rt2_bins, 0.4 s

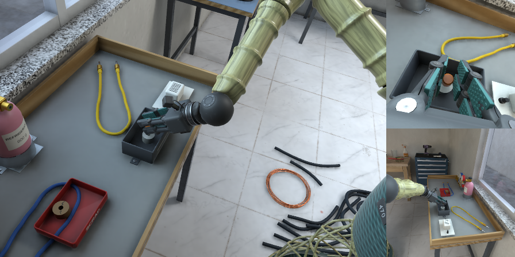R 814 -189 80, 78 -15 -61, -18 -98 0, 21. Camera 681 420 750, 0 -68 -73, -98 -15 14

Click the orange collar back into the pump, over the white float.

0 128 128 122 128 128 128 255
